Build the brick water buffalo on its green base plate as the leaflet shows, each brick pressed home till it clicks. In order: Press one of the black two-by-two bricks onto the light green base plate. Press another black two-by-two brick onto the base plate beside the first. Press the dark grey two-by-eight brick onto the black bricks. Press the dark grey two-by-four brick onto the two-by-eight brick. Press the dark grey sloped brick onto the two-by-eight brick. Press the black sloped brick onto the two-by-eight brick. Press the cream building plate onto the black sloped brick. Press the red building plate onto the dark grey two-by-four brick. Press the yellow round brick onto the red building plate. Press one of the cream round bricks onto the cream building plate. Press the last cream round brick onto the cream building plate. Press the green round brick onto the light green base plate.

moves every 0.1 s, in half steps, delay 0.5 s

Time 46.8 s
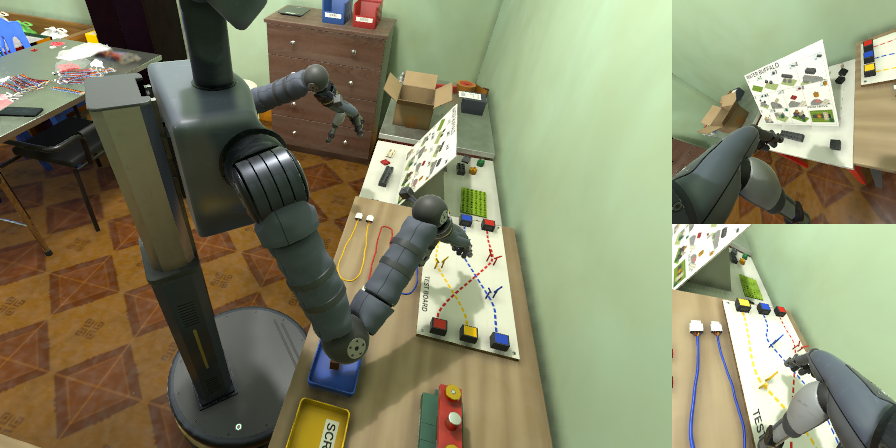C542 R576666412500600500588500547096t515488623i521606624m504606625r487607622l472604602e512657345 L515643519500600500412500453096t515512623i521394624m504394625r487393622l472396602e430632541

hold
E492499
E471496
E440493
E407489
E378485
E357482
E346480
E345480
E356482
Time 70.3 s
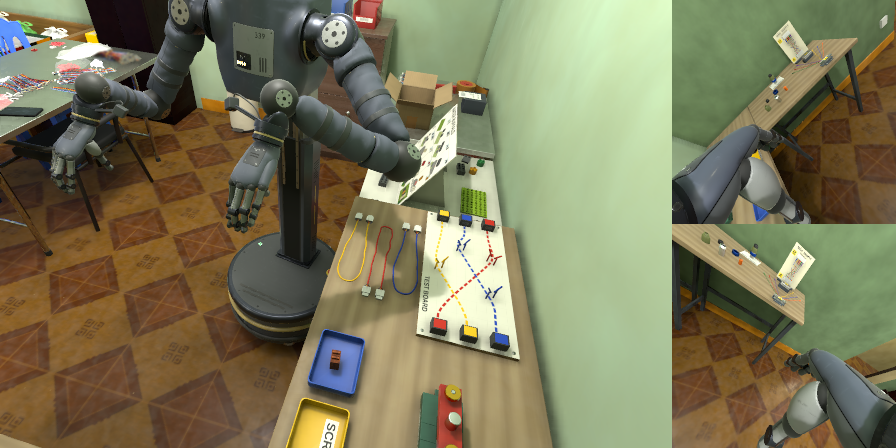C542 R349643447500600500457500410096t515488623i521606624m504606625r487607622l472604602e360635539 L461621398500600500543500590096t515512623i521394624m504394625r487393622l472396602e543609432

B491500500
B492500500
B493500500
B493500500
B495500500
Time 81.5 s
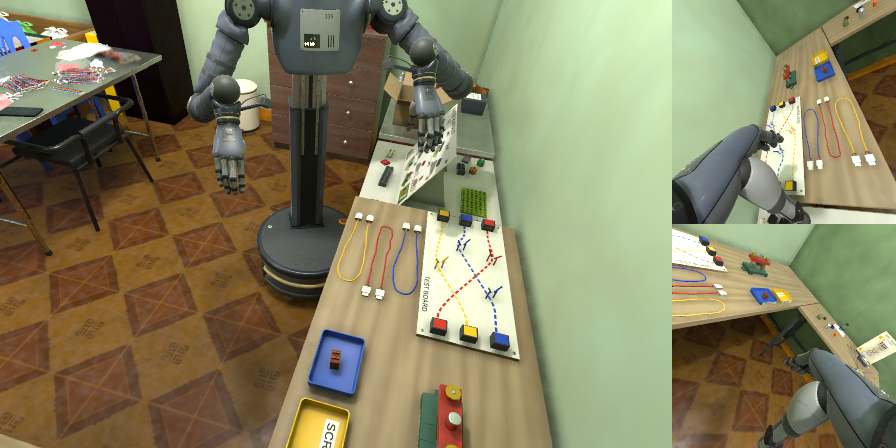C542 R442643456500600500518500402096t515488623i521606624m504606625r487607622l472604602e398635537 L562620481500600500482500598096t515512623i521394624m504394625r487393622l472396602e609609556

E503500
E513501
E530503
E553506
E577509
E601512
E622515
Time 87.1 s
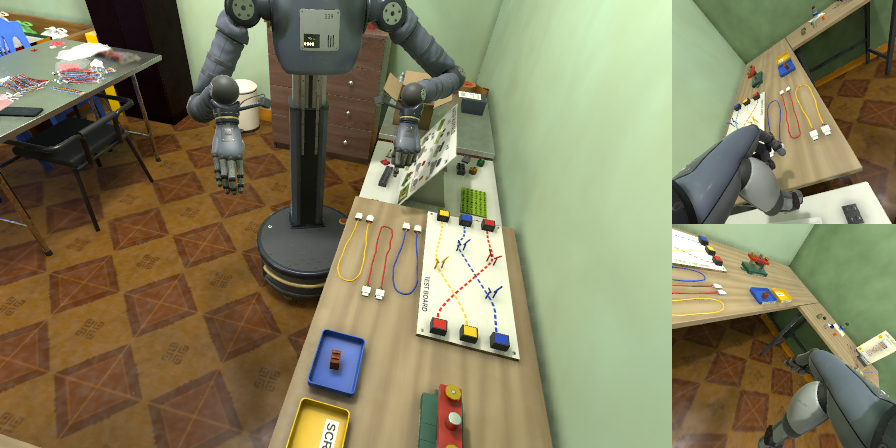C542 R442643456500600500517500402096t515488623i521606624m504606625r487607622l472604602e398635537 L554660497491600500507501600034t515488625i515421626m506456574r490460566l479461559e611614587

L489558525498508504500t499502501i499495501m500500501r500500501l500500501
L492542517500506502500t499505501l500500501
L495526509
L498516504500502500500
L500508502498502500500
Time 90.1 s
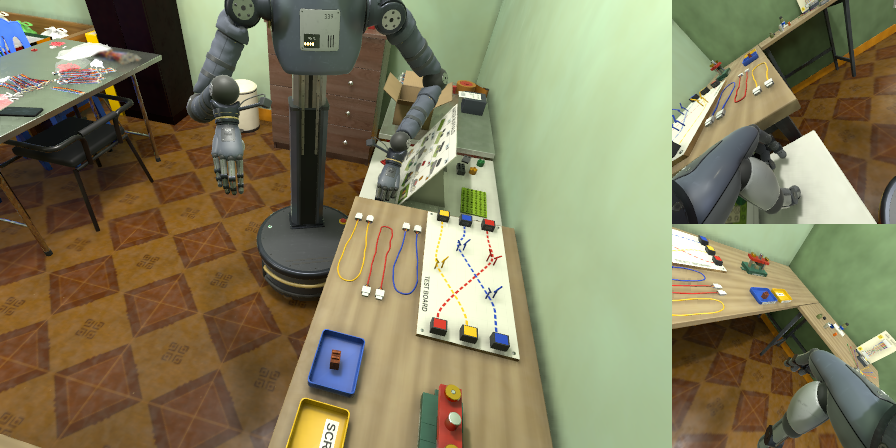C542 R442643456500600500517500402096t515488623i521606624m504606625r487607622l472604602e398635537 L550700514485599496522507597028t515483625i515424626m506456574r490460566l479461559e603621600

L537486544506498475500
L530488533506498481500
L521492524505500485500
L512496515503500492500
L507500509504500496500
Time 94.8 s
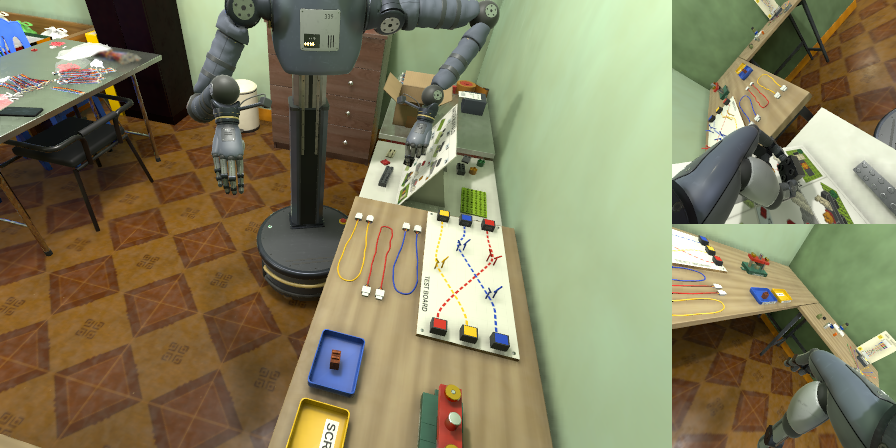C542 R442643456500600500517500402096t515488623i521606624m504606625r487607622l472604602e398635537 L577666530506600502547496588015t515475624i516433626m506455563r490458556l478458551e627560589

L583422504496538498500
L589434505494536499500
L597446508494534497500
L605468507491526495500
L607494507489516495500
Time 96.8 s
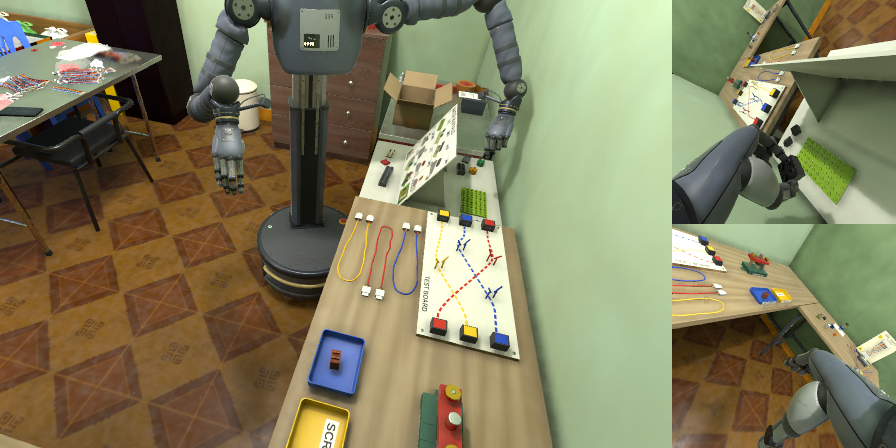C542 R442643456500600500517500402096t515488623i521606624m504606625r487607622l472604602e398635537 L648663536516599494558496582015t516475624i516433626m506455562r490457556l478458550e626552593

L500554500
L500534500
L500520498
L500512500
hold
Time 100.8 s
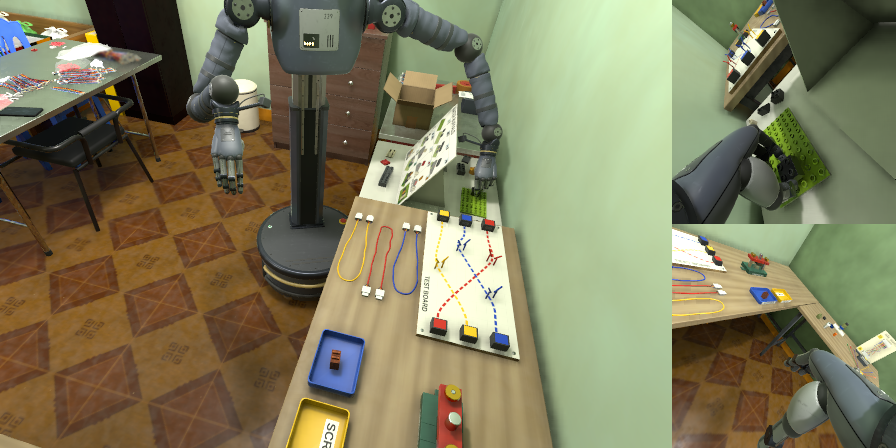C542 R441643456500600500517500402096t515488623i521606624m504606625r487607622l472604602e398635537 L649702535513599500531496595015t515474624i515434625m506455563r490457556l478458551e622591593

hold
hold
L500508502
L500500502
L504500502500504502500
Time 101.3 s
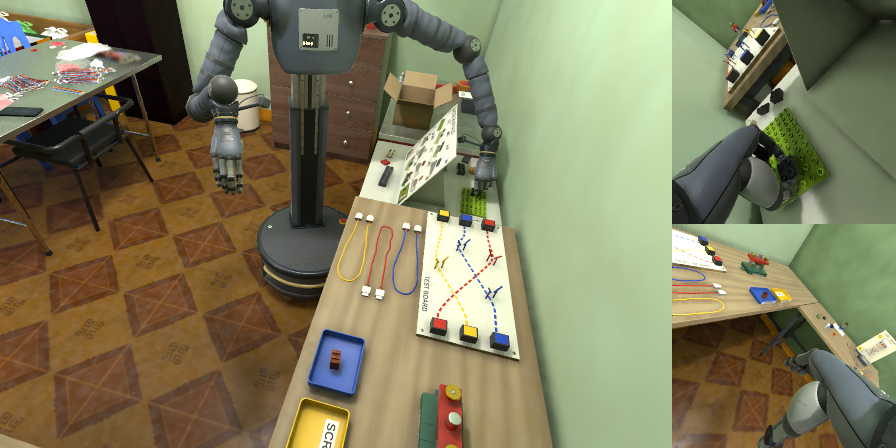C542 R441643456500600500517500402096t515488623i521606624m504606625r487607622l472604602e398635537 L649703535513599500531496595015t515475624i515435625m506455562r490457556l478458551e622592593

L506500501500510500500
L506500499500516500500
L508500497500522500500
L510500495500526500500t502466487
L511500493500528500500
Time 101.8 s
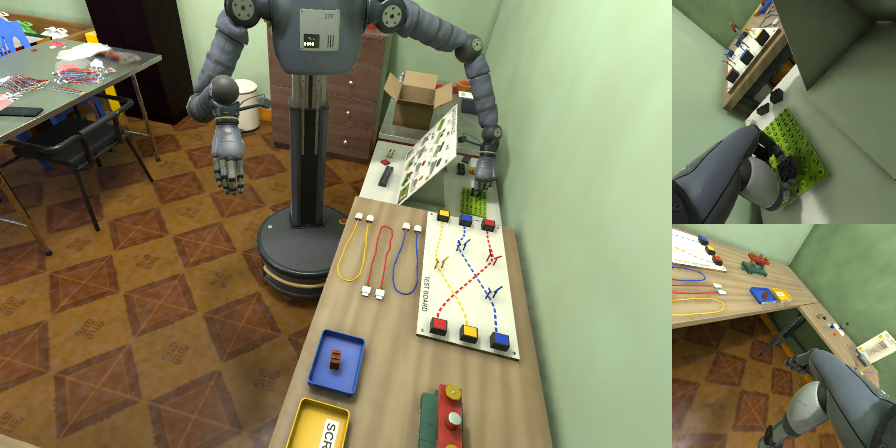C542 R442643456500600500517500402096t515488623i521606624m504606625r487607622l472604602e398635537 L649703535512599500532496595015t516475624i515435625m506455562r490457556l478458551e622591593

L509500493500528500500
L510500495500528500500
L508500495500524500500
L508500495500518500500t503467488i506531487
L506500495500514500500
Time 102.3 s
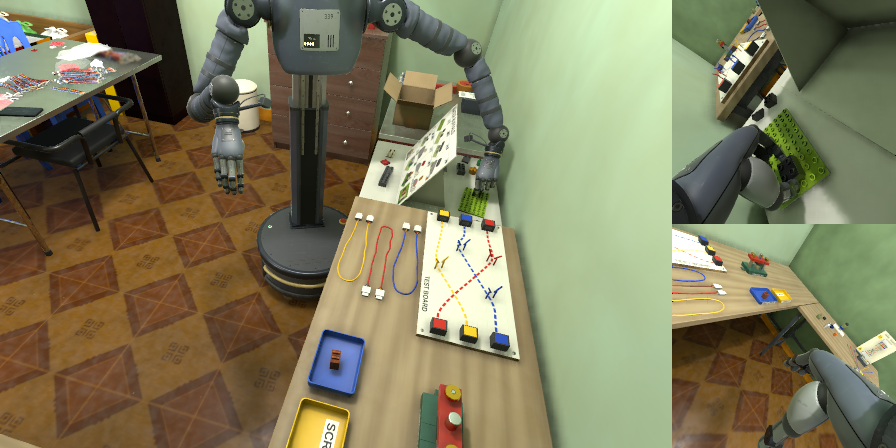C542 R442643456500600500517500402096t515488623i521606624m504606625r487607622l472604602e398635537 L651703535512599498550496586015t516475624i515435625m506455562r490457556l478458551e621595589

L502500498500510500500
Lt503469489i506531487
hold
Lt502470490i505529488
hold
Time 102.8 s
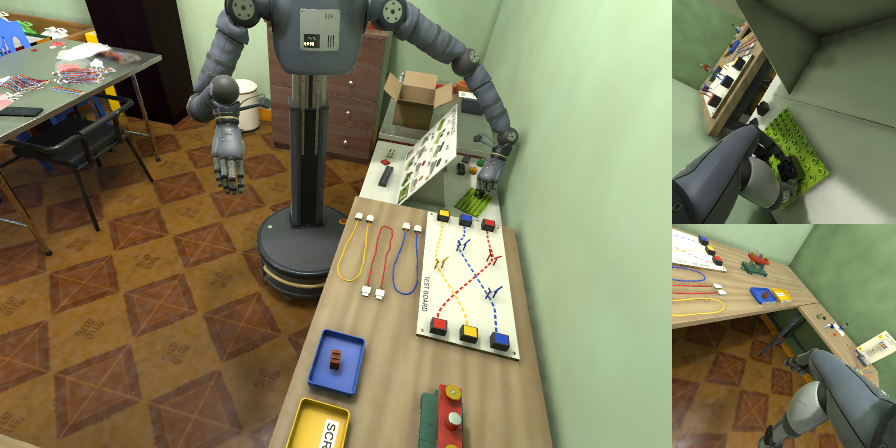C542 R442643456500600500517500402096t515488623i521606624m504606625r487607622l472604602e398635537 L653702533512599495566496575015t515474624i515434625m506455562r490457556l478458551e620600584

Lt501473491i504527489
Lt502476492i500524491
Lt502482495i500518494
Lt503494499i503507499
Lt502500500i502500500
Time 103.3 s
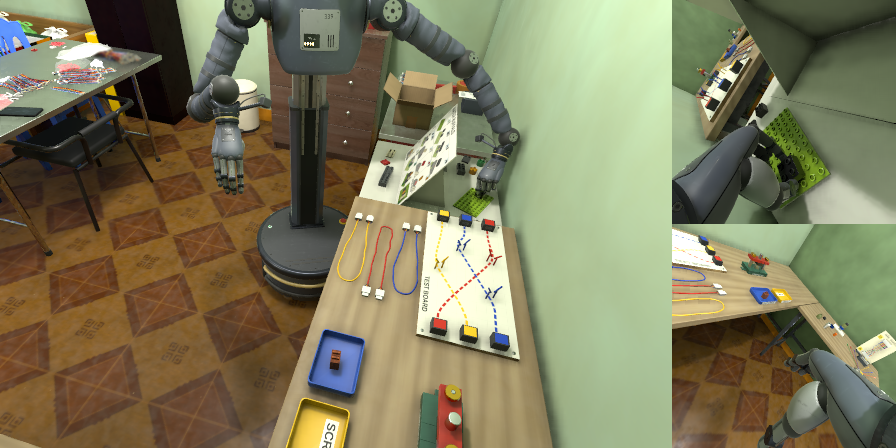C542 R442643456500600500517500402096t515488623i521606624m504606625r487607622l472604602e398635537 L653702533512599495568496573015t516474624i518434625m506455562r490457556l478458551e619601583

Lt501502500i503498500
L500502500t501502500i502496500
Lt500503499i501496500
Lt501504500i499493501m500501505r500502503l500502502
Lt500503500i498491500m500501506r500501503l500501503
Lt500501500i498490500m500500506r500502506l501502506
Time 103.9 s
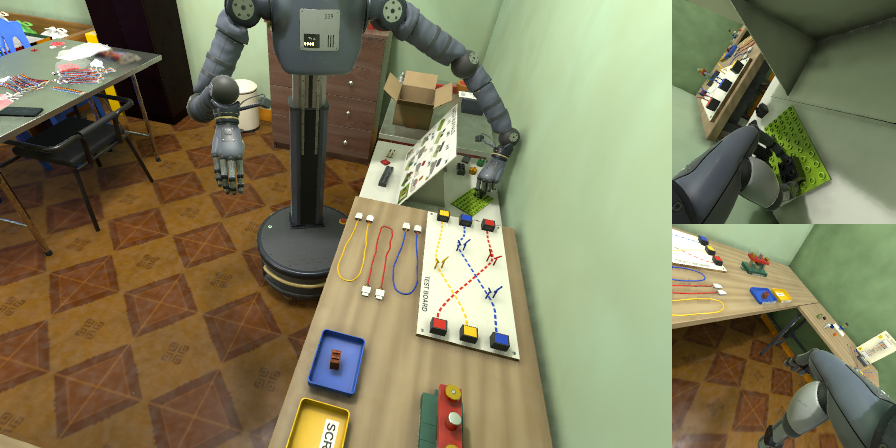C542 R442643456500600500517500402096t515488623i521606624m504606625r487607622l472604602e398635537 L653702533511599495568496573017t514476624i518433626m506455562r490457556l478458551e619601583

Li497492500m500500506r500501504l501501505
Li497501500m500500506l500500503
Li498504500r500500502l500500502
Lr500500502l500500502
Lr500500502
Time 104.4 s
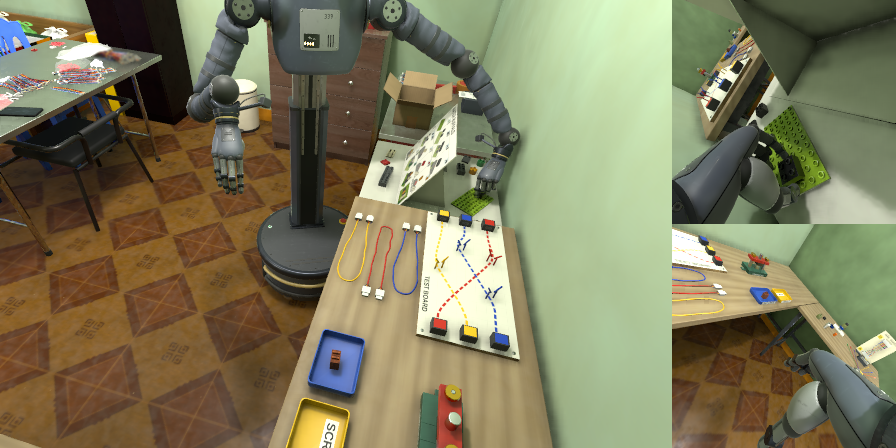C542 R442643456500600500517500402096t515488623i521606624m504606625r487607622l472604602e398635537 L653702533511599495568496573025t515481624i518426625m506456567r490458559l478459554e619601583

L500496500r500500502
L500482500i500501500
L498468500
L490466499498498498500
L476476498494494499500t500502500i500499500
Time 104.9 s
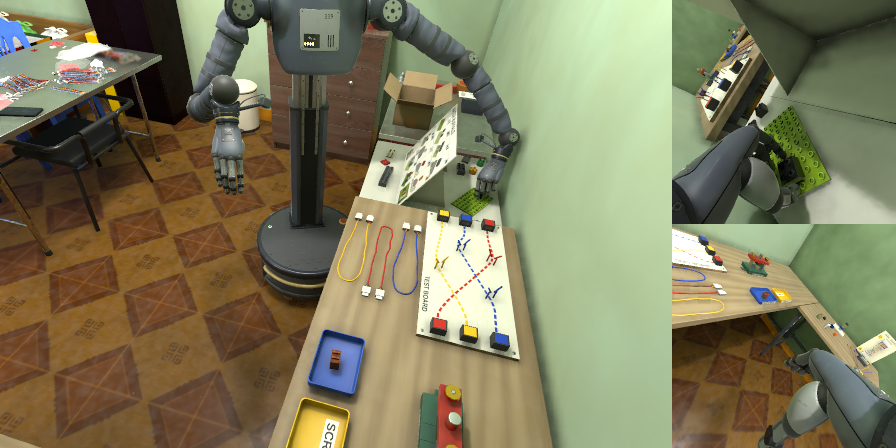C542 R442643456500600500517500402096t515488623i521606624m504606625r487607622l472604602e398635537 L653703533512599495568496573025t515480624i515425625m506456574r490459565l478460559e619601582

L449492489492488497500
L426508480490484497500
L420512462490488501500i500499500
L430512443493496507500
L453504418499510512500
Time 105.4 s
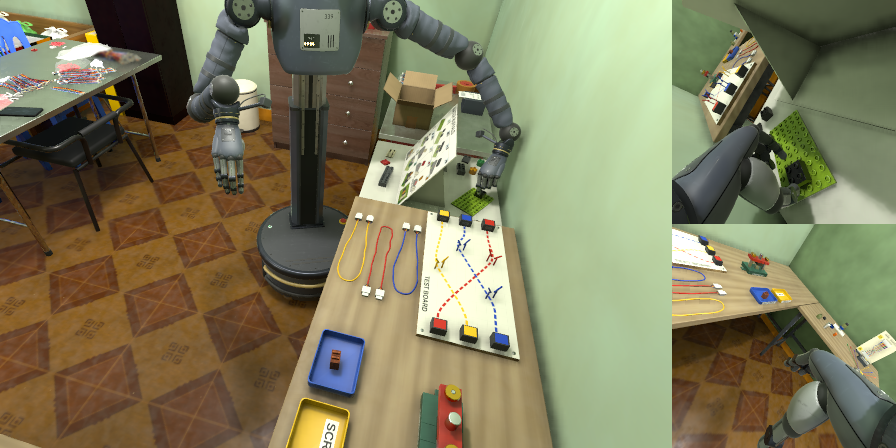C542 R442643456500600500517500402096t515488623i521606624m504606625r487607622l472604602e398635537 L651696533513599493566497575025t515481624i515426625m506456574r490459566l478460559e622592588

L478494404508520515500
L496484398514524515500
L498478402519522512500
L487474417519514504500
L475476434516504496500
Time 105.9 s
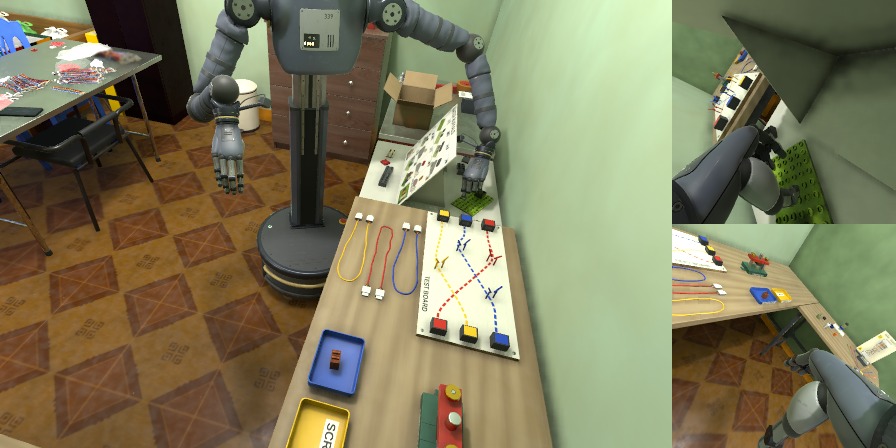C542 R442643456500600500517500402096t515488623i521606624m504606625r487607622l472604602e398635537 L634698523511599488561503579027t515482624i515424625m506456574r490459566l478460559e623590591

L472486459509498493500
L473492477505496493500
L481498490
L487502495502498498500
hold
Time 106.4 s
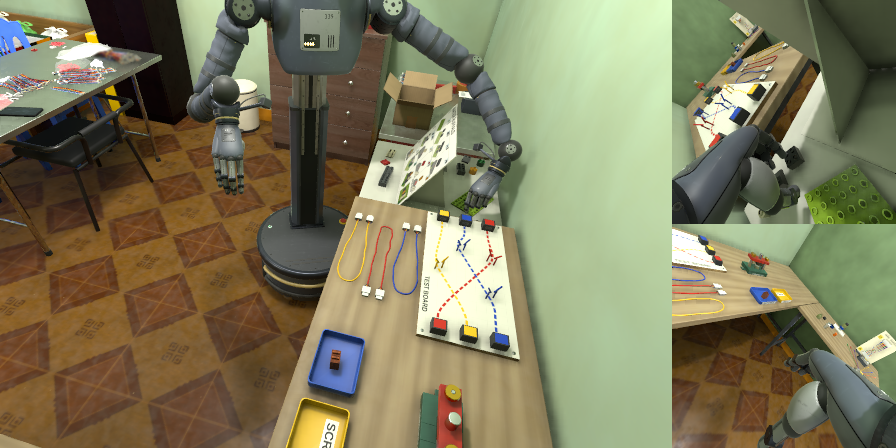C542 R442643456500600500517500402096t515488623i521606624m504606625r487607622l472604602e398635537 L631694499501600501573499568027t515482624i515424625m506456574r490459566l478460559e618600568

L498500500500498500500
hold
hold
L500514500
L500528500500498500500
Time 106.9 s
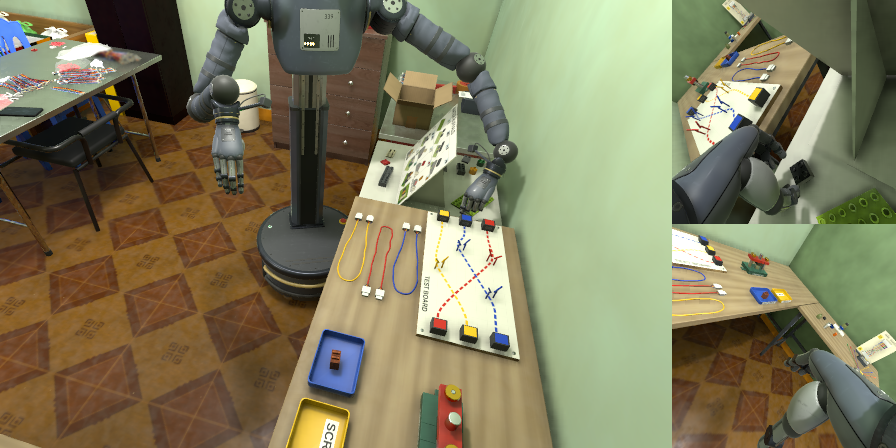C542 R442643456500600500517500402096t515488623i521606624m504606625r487607622l472604602e398635537 L626693494505600505571493570027t515482624i515424625m506456574r490459566l478460559e618597565

L500538500
L500540500
L500534500
L500524500
L500516500
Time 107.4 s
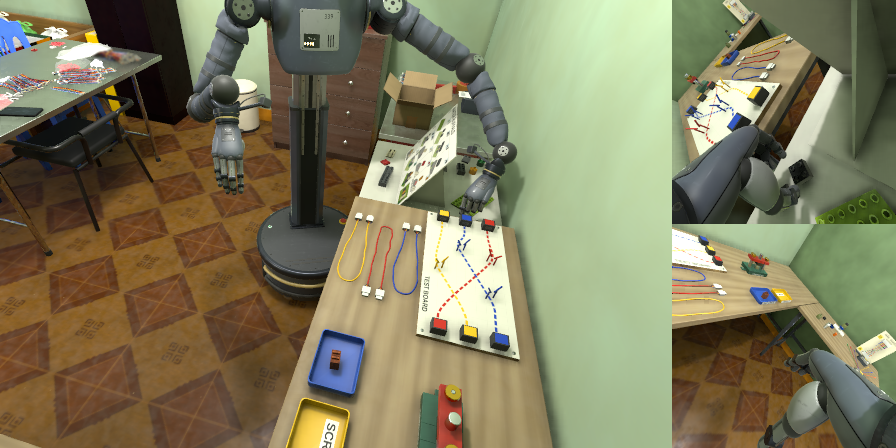C542 R442643456500600500517500402096t515488623i521606624m504606625r487607622l472604602e398635537 L626695494505600505571493570027t515482624i515424625m506456574r490459566l478460559e618598565

L500510500
hold
hold
hold
L500500500t500492500i500508500
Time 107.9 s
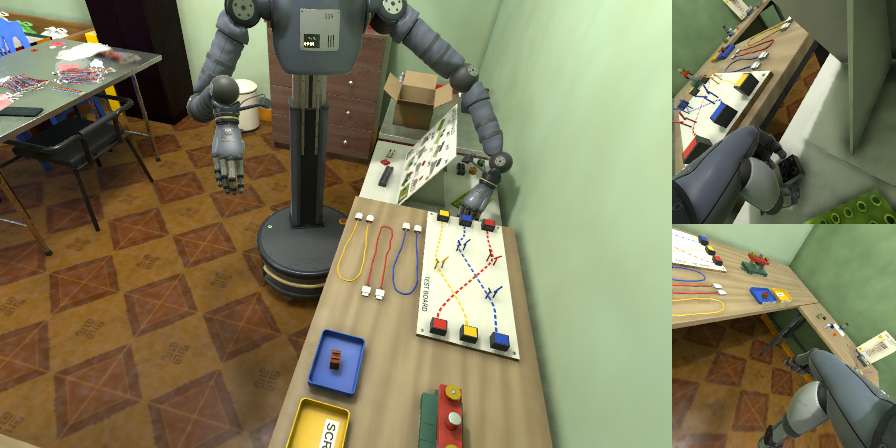C542 R442643456500600500517500402096t515488623i521606624m504606625r487607622l472604602e398635537 L626703494505600505570493571027t515482624i515424625m506456574r490459566l478460559e614605560

L498500500t500489500i500512500
Lt500489500i500511500
Lt500498500i500503499
L500500500t501493498i501508497m500500498r500500498l501500498
Lt501487497i502514496m500500497r500500497
Lt501485496i502514496m500500497l501500497
Lt501484496i502515496m500500497r500500497
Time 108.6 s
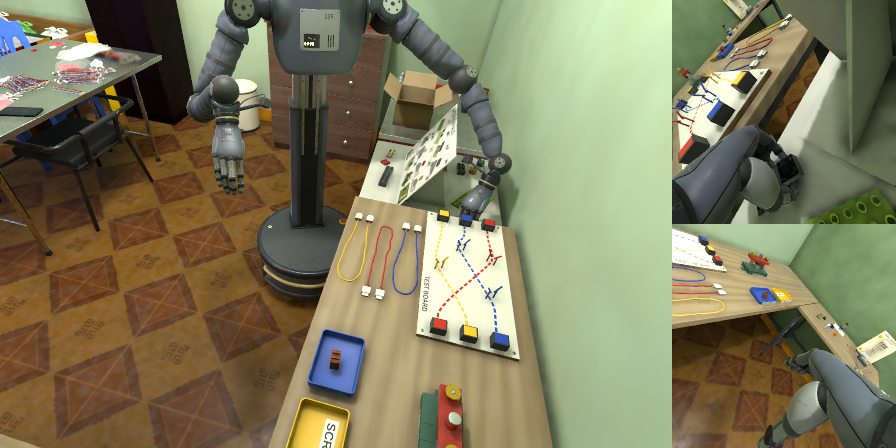C542 R442643456500600500517500402096t515488623i521606624m504606625r487607622l472604602e398635537 L626704494505600505570493571018t515476624i515431626m506456574r490459566l478460559e613606560

Lm500500497r500500497l500500498
Lm500500497l500500498
L500496500m500500497r500500497l500500498
L500480500
L500464502m500500497r500499497l500499498
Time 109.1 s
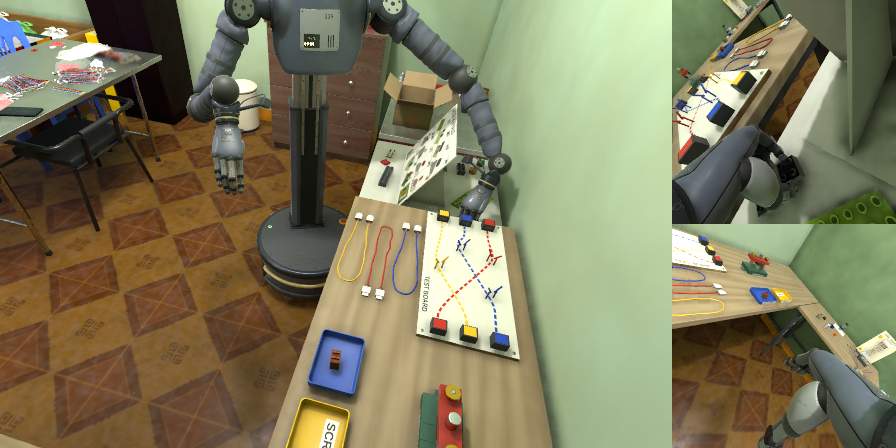C542 R442643456500600500517500402096t515488623i521606624m504606625r487607622l472604602e398635537 L626704494505600505570493571015t515475624i515433625m507456571r490459563l479460557e613606560

L505452510
L512452521m500500497r500499498l500499498
L527464547
L540482574500502500500
L551494589500504500500m500499499r499499499l500499499
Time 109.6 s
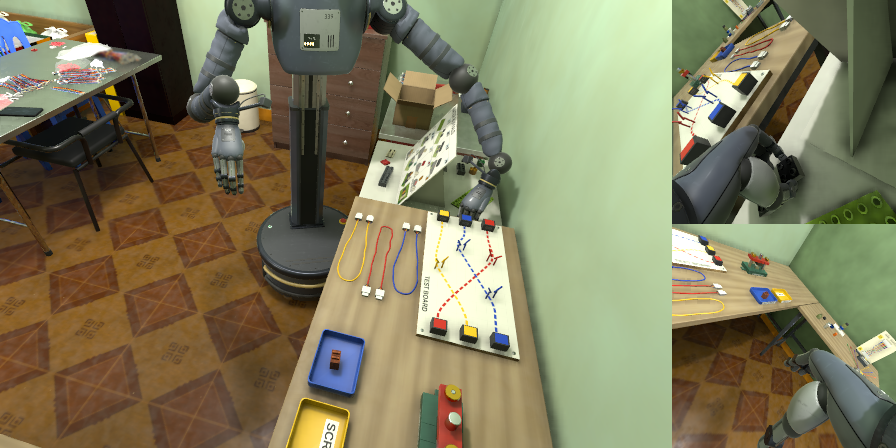C542 R442643456500600500517500402096t515488623i521606624m504606625r487607622l472604602e398635537 L626701494505600505570493571015t515474624i515433625m507456567r490460559l479460554e615603562

L552500591500504502500
L545510582
L537520565
L522528538502502500500
L507530513
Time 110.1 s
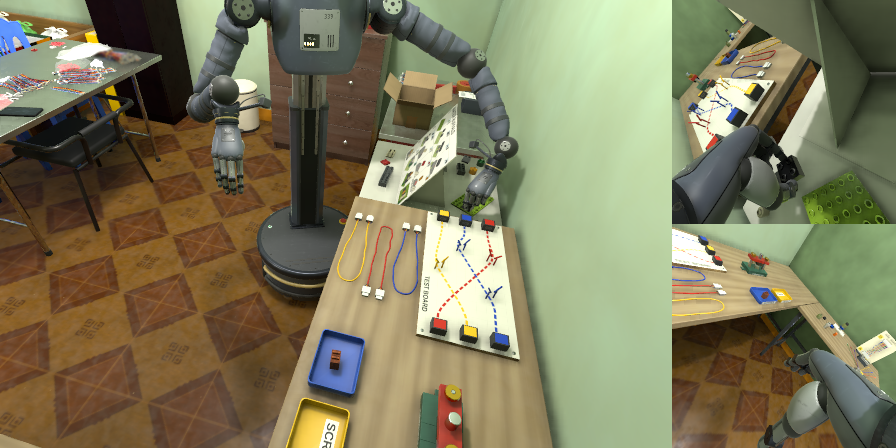C542 R442643456500600500517500402096t515488623i521606624m504606625r487607622l472604602e398635537 L632693506506600505571492570015t515474624i515433625m507456563r490458557l478459552e621594574

L500526500
L500516500
L498508500
hold
hold
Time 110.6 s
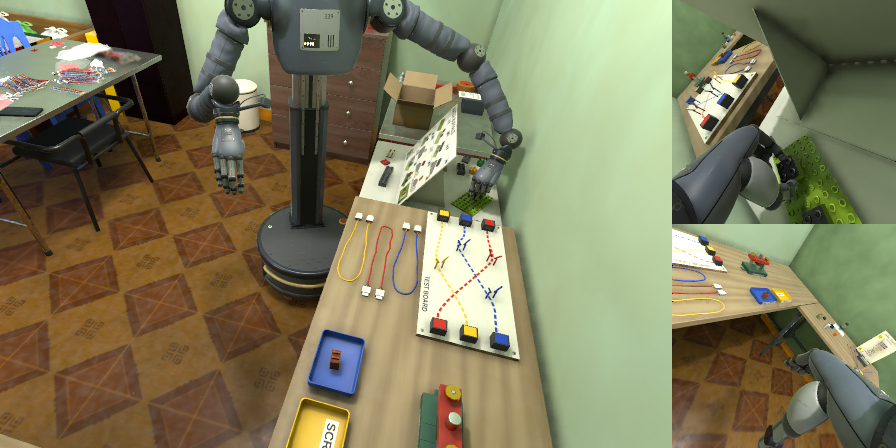C542 R442643456500600500517500402096t515488623i521606624m504606625r487607622l472604602e398635537 L642696522505600505572493569016t515474624i515433625m507455563r489458556l478458551e621595579

hold
hold
L502502502500502500500
L502504502
L500504500500502502500
